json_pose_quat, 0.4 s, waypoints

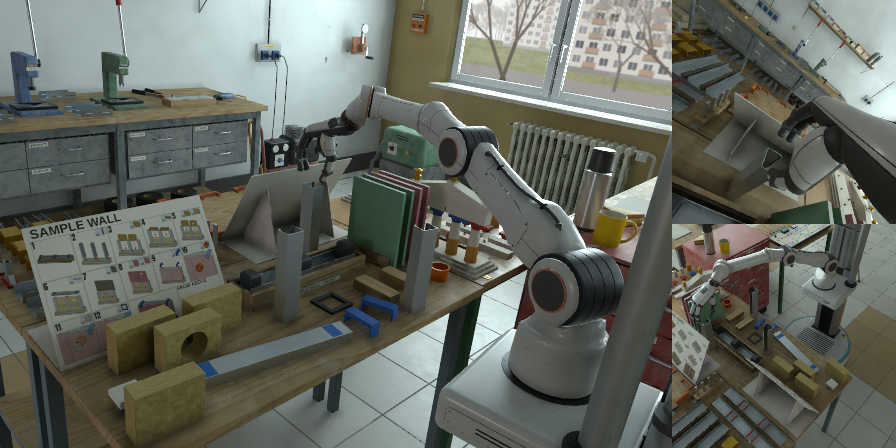R 907 -306 283, 17 -2 -99, 98 -10 17, 65, tips 21 23 176, 34 110 178, 9 110 178, -14 57 94, -31 56 85. Base. Camera -141 936 759, 56 -74 -36, -77 -63 9
{"arm": {"position": [0.907, -0.306, 0.283], "rotation": [0.062, 0.739, 0.668, 0.057], "gripper": 0.065, "thumb": [0.021, 0.023, 0.176], "index": [0.034, 0.110, 0.178], "middle": [0.009, 0.110, 0.178], "ring": [-0.014, 0.057, 0.094], "little": [-0.031, 0.056, 0.085]}, "base": [0.000, 0.000, 0.000]}

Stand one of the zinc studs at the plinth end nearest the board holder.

{"arm": {"position": [0.905, -0.308, 0.225], "rotation": [0.062, 0.739, 0.668, 0.056], "thumb": [0.022, 0.023, 0.176], "index": [0.033, 0.109, 0.178], "ring": [-0.014, 0.057, 0.093], "little": [-0.030, 0.056, 0.085]}}
